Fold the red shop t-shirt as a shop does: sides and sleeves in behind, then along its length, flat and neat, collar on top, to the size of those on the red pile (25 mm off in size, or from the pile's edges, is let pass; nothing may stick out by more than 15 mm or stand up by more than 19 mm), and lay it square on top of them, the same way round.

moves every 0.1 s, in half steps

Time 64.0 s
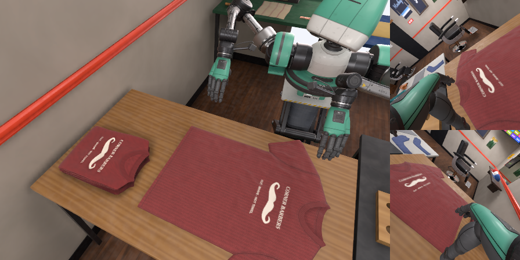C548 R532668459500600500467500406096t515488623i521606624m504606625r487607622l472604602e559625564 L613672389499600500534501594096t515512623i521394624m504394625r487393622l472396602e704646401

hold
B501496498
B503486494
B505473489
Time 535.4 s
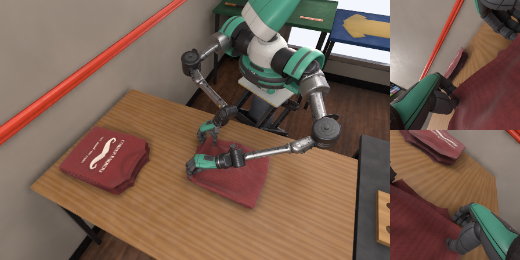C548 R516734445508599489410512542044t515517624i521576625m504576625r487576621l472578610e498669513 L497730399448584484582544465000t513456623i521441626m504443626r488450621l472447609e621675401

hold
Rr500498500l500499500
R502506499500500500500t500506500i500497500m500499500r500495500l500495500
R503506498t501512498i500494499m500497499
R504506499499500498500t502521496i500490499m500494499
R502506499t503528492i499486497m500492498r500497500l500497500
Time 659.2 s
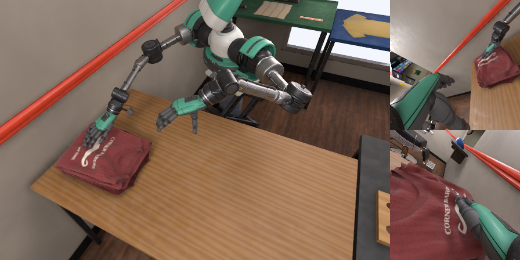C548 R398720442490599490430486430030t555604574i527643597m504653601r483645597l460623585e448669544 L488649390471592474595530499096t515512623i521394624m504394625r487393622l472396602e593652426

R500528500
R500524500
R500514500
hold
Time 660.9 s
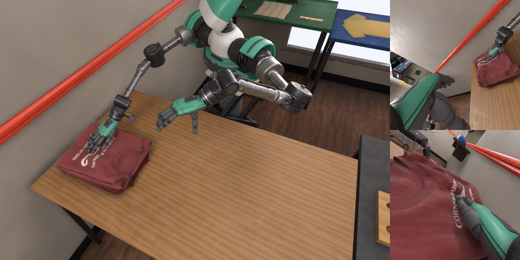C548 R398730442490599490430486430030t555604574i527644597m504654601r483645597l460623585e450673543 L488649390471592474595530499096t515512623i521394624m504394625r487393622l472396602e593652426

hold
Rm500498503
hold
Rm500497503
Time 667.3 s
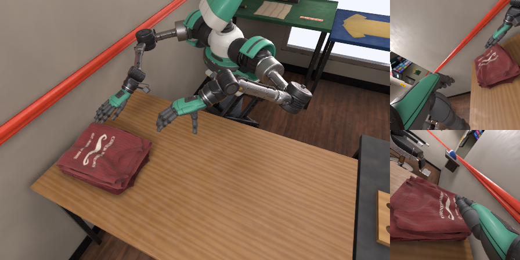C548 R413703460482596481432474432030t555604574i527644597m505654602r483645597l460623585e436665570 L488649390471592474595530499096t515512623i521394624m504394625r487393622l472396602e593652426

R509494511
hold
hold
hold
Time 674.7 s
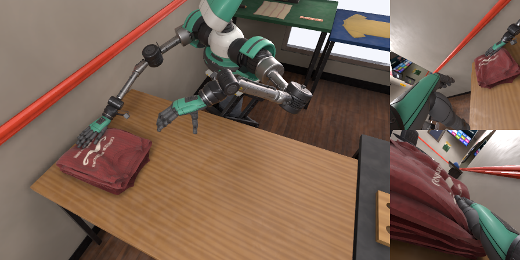C548 R378738451475590464449456426030t556604575i527644597m505654602r483645597l460623585e446680553 L488649390471592474595530499096t515512623i521394624m504394625r487393622l472396602e593652426

R500512500
R500514500i500500499
R500516500t500500499r499499501
R501516502
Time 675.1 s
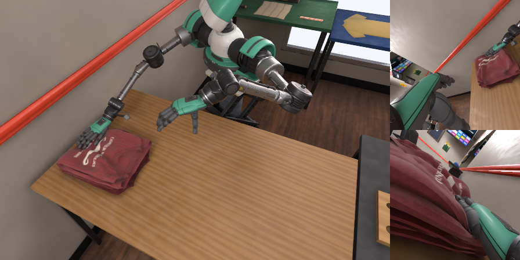C548 R378740451475590464449456426030t555604574i527645595m505654601r482645597l460623585e447680552 L489649390470592474595530499096t515512623i521394624m504394625r487393622l472396602e593652426

R501516502i500499500m500499501
R501514502
Ri499498502
R500510500503500501500t501500501
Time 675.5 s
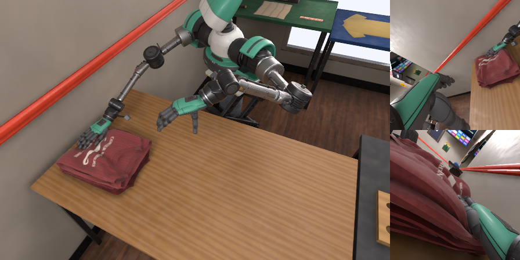C548 R378741451475590464449456426030t555604573i527644595m505654602r482645597l460623585e447681551 L489649390471592474595530499096t515512623i521394624m504394625r487393622l472396602e593652426

Ri500498503
Rm499499501r501499501
hold
hold
Rt500499501m500499500
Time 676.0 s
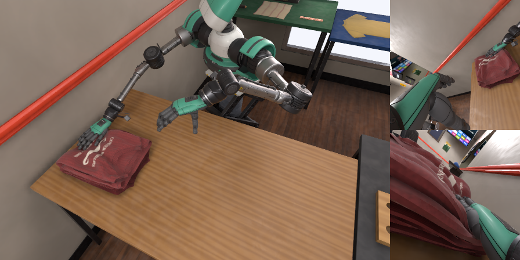C548 R378742451475590464449456426029t556604574i527644596m504653602r482644598l460623585e447681550 L489649390471592474595530499096t515512623i521394624m504394625r487393622l472396602e593652426

Ri500498502
Rt500499501
hold
R501506502i500499502
Rt500500501m500499501r501500500
hold
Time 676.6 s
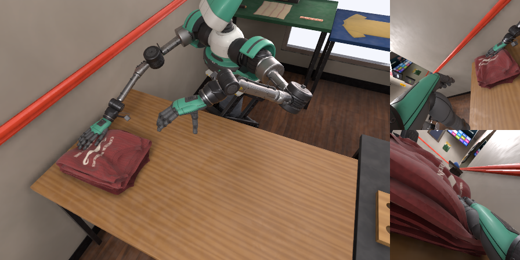C548 R378741451475590464449456426029t556604575i527644597m504653602r483644598l460623585e447681551 L488649390470592474595530499096t515512623i521394624m504394625r487393622l472396602e593652426

Rt498500501
Rt498500500m501500502r500500501
hold
Rm500500501r499500501
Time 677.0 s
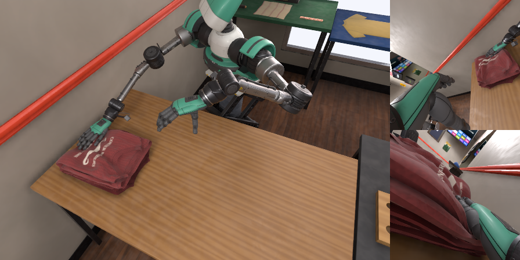C548 R378741451475590464449456426029t554604575i527643597m505653603r483646597l460623585e447681550 L489649390470592474595530499096t515512623i521394624m504394625r487393622l472396602e593652426

Rm500501499r499501499
Rt499500500m500502497r499502498
Rt498501500m500502497
Rt497501500r500501498
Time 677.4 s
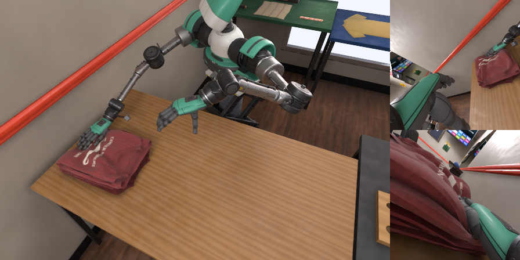C548 R378741451475590464449456426029t553605574i527643597m504653603r482646597l460623585e447681550 L488649390471592474595530499096t515512623i521394624m504394625r487393622l472396602e593652426

hold
Rt499500500
Rt499500500m500502496
Rm500502496r500502497
Rt498500501m500502495r500502496
Rt498501501m500503494r500502496
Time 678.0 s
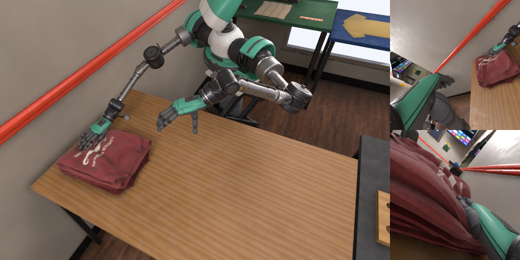C548 R378741451475590464449456426029t551605574i527643597m504654601r482645598l460623585e447681550 L488649390471592474595530499096t515512623i521394624m504394625r487393622l472396602e593652426

Rm500502495r500502495
Rt501500500m500499501r500503494
Rt501499500m500499503r499503493
Rt501499500r500500501
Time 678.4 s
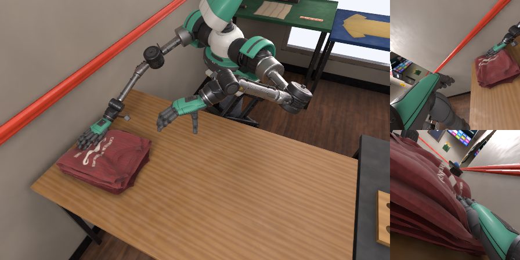C548 R378742451475590464449456426029t551605574i527643597m504655599r482647592l460623585e447681550 L489649390471592474595530499096t515512623i521394624m504394625r487393622l472396602e593652426

R501506502t501499500i501499501m500498503r500500502
Rr500498504
Rt499500501m500499501r500497504
Rt500500501
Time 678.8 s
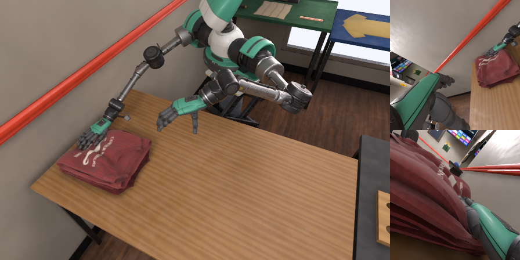C548 R378742451475590464449456426029t552605574i527644597m504654602r482646596l460623585e447681551 L488649390471592474595530499096t515512623i521394624m504394625r487393622l472396602e593652426

Rt498501501
Rt499500500
Rt500499500i500498501
Rt501499500r501499501
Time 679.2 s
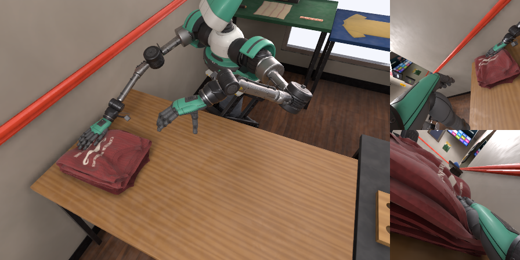C548 R378742451475590464449456426028t551605574i527643597m504654601r482645597l460623585e447681551 L488649390470592474595530499096t515512623i521394624m504394625r487393622l472396602e593652426

hold
Ri500499502
Ri500498503
Rt498501500i500499502
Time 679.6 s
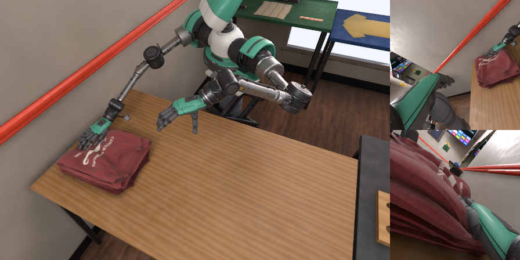C548 R378742451475590464449456426028t551605574i527643597m504654601r483645598l460623585e447681551 L488649390471592474595530499096t515512623i521394624m504394625r487393622l472396602e593652426

hold
Rt499500500
Rt501499500
Rt501499500
R501504502r500500499
R501492502t500500501
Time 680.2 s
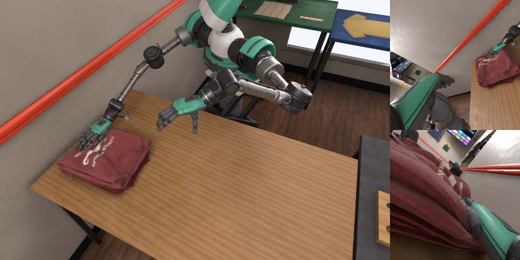C548 R378741451475590464449456426029t551605574i527644597m504654601r483644598l460623585e447681551 L488649390471592474595530499096t515512623i521394624m504394625r487393622l472396602e593652426

R501476502
R500462500
R500454500t499500500r500500501
R500452500t503500500i500501499
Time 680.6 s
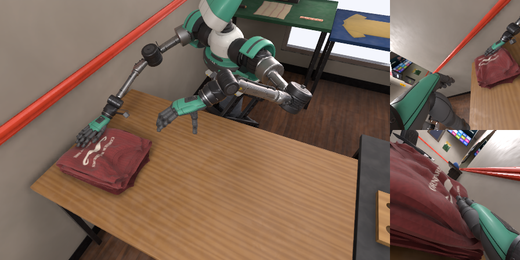C548 R378735451475590465449457426028t551605575i527642598m504654602r482645597l460623585e444679555 L488649390471592474595530499096t515512623i521394624m504394625r487393622l472396602e593652426

R500456500
R504466499t504499500
R508476497
R519480492
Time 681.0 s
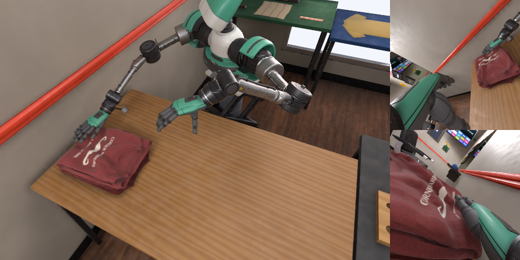C548 R379728451475590465449457426030t555604575i527644597m504654602r483645598l460623585e442676558 L488649390471592474595530499096t515512623i521394624m504394625r487393622l472396602e593652426

R530482487e495494511
R542486484
R550488481
R552492480
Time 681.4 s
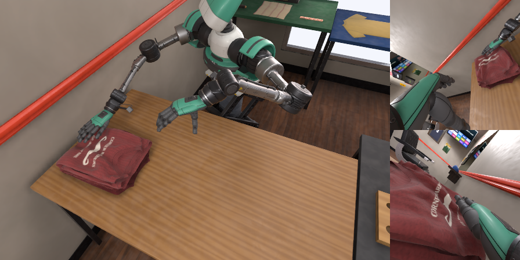C548 R387725448475590465449457426030t556604575i527644597m504654602r483644598l460623585e441676560 L488649390471592474595530499096t515512623i521394624m504394625r487393622l472396602e593652426

R550492481
R547496481
R539496483
R523500492
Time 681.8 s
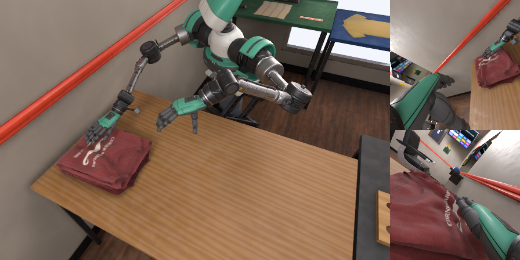C548 R396723444475590465449457426030t556604575i527644597m504654602r483644598l460623585e442679560 L488649390471592474595530499096t515512623i521394624m504394625r487393622l472396602e593652426

hold
R501500502
hold
hold
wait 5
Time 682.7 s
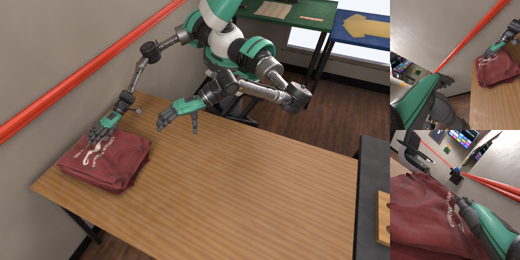C548 R397724444475590465449457426030t556604575i527644597m504654602r483644598l460623585e442679560 L488649390471592474595530499096t515512623i521394624m504394625r487393622l472396602e593652426

R499502498
R497504499
R496508501
R496508501
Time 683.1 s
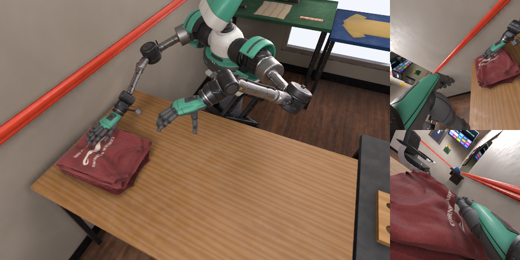C548 R396725443475590465449457426030t556604575i527644597m504654602r483644598l460623585e442679560 L488649390471592474595530499096t515512623i521394624m504394625r487393622l472396602e593652426

R496508501
R496508501499500498500
R494508502
R494506502
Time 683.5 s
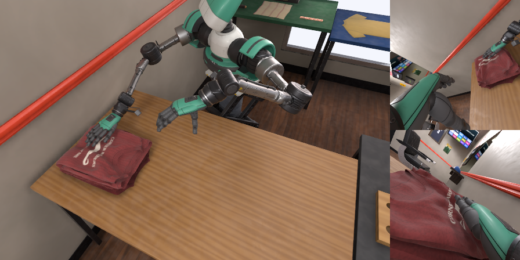C548 R395727444476590464448457426030t556604575i527644597m504654602r483644598l460623585e443680559 L488649390471592474595530499096t515512623i521394624m504394625r487393622l472396602e593652426

R496506501
R497506499
R498502501
hold
hold
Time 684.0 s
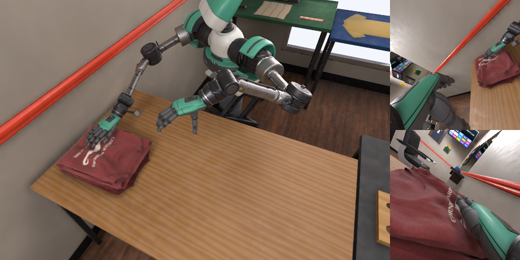C548 R395727444476590464448457426030t556604575i527644597m504654602r483644598l460623585e443680559 L488649390471592474595530499096t515512623i521394624m504394625r487393622l472396602e593652426

hold
R500500500
R500504500
R501508502
R501510502
R503510501
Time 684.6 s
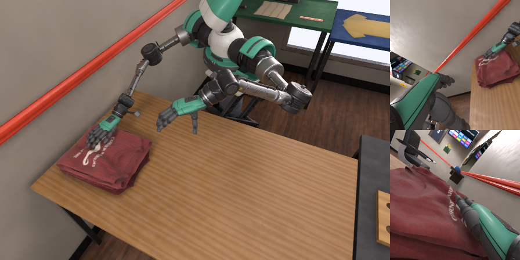C548 R395729444476590464448457426030t556604575i527644597m504654602r483644598l460623585e443681559 L488649390471592474595530499096t515512623i521394624m504394625r487393622l472396602e593652426

R503510501
R503510501
R501510502
R502512499
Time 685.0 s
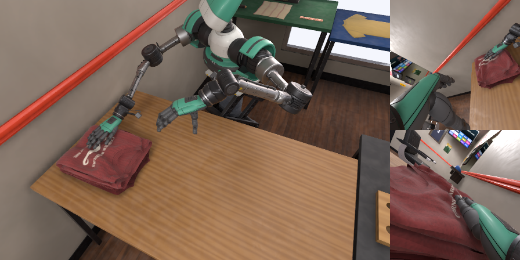C548 R395731444476590464448457426030t556604575i527644597m504654602r483644598l460623585e444682558 L488649390471592474595530499096t515512623i521394624m504394625r487393622l472396602e593652426

R502512499
R503510501
R501510502e500498500
R501510502
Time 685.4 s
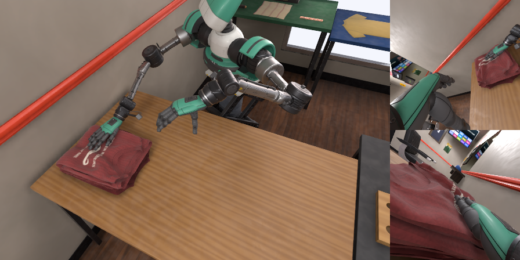C548 R395734444476590464448457426030t556604575i527644597m504654602r483644598l460623585e445683558 L488649390471592474595530499096t515512623i521394624m504394625r487393622l472396602e593652426

R503510501
R503512501
R503512501
R501510502
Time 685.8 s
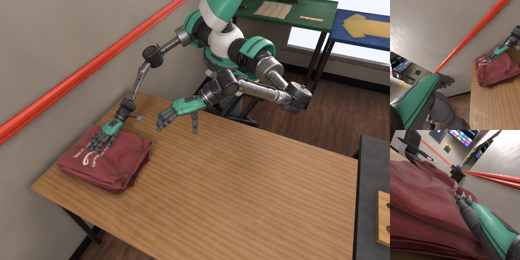C548 R396736444476590464448457426030t555604575i527644597m504654601r483644598l460623585e445684558 L488649390471592474595530499096t515512623i521394624m504394625r487393622l472396602e593652426

R501510502
R501510502
R503512501
R503514501
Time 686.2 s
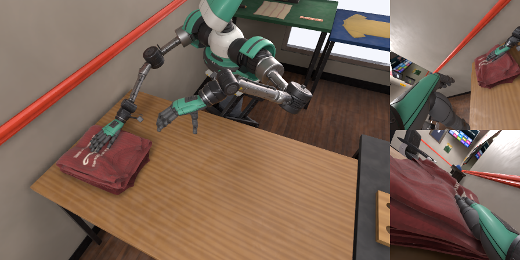C548 R396738444476590464448457426030t555604574i527644597m504654601r483645598l460623585e446685557 L488649390471592474595530499096t515512623i521394624m504394625r487393622l472396602e593652426

R501516502
R501516502m500499501
R501518502
R502516499m500499502
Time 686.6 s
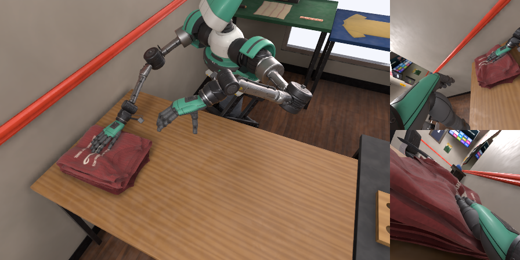C548 R396740444476590464448456426030t555604574i527644596m504654601r483645598l460623585e447687557 L488649390471592474595530499096t515512623i521394624m504394625r487393622l472396602e593652426

R503514501i500499501
Rm500498503
hold
Ri499498502m500498502
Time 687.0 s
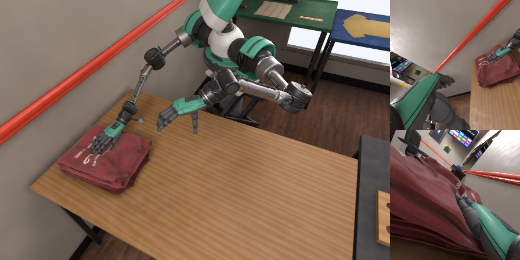C548 R396741444475590464448456426030t555604574i527644596m504654601r483645597l460623585e447687557 L488649390471592474595530499096t515512623i521394624m504394625r487393622l472396602e593652426

Rt501499501m500499501
Rm500498502l500499500
Rm500497503
Ri500499501
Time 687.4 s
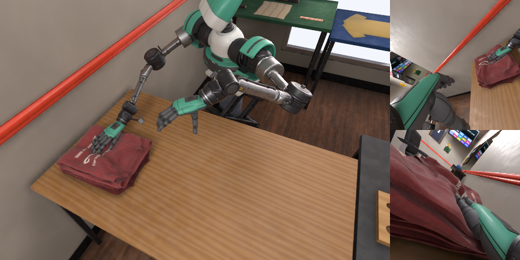C548 R396741444475590464448456426030t555604574i526643597m504654602r483645597l460623585e447687557 L488649390471592474595530499096t515512623i521394624m504394625r487393622l472396602e593652426

hold
R500502500m500497502
R500482500l501500500
R498462501
R498452501m500498503
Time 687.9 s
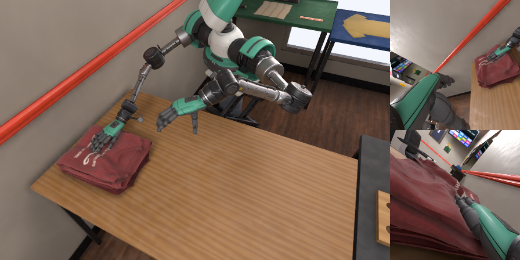C548 R396737444476590464448457426029t556604575i526643597m504651603r483645598l461623585e446685558 L488649390471592474595530499096t515512623i521394624m504394625r487393622l472396602e593652426

R502454499i500501500m500501500l500500501
R513470494500498500500m500502499
R524482486t500501499m500502498l499500500
R542492477502496499500i500501499e502496489
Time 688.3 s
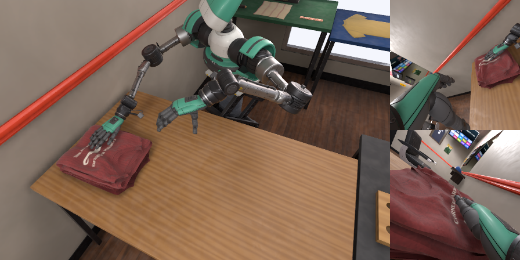C548 R399730443476590464449457426030t556603575i526644597m504653602r483645598l461623585e444683559 L488649390471592474595530499096t515512623i521394624m504394625r487393622l472396602e593652426

R554496469i501501498e506498484
R556496468501496502500t501500500e509502482
R547498474501496502500i500501498
R529498486t499500500i500501498
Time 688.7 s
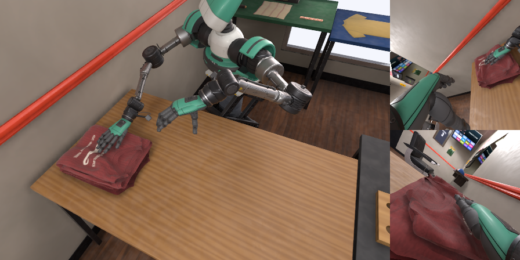C548 R409730437476590464451457424029t557604574i527642598m504653602r483645598l460623585e446683555 L488649390471592474595530499096t515512623i521394624m504394625r487393622l472396602e593652426

Ri500501498
Ri500502497
Ri500502497
hold
